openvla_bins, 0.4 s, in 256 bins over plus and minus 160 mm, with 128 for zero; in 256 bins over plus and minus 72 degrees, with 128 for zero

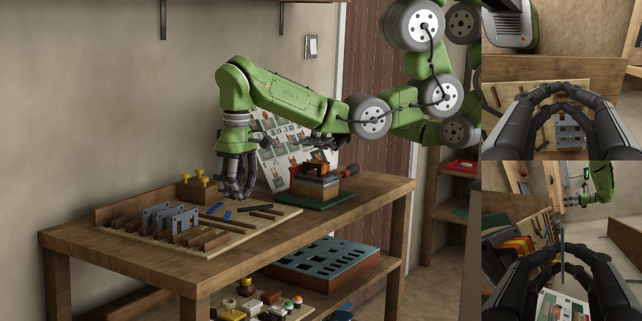R 222 -62 1908, -67 31 -67, -18 -95 -27, 0, tips 19 -5 145, 18 8 145, -18 8 146, -18 -6 146. L -11 70 1488, -1 98 22, -60 17 -78, 0, tips 18 7 146, 18 -6 146, -18 -7 146, -18 6 146. Base. Camera 536, 2 -97 -22

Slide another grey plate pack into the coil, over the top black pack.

167 143 183 126 115 139 0 128 128 128 128 128 128 128 128 128 128 128 128 128 128 128 128 128 128 0 128 128 128 128 128 128 128 128 128 128 128 128 128 128 128
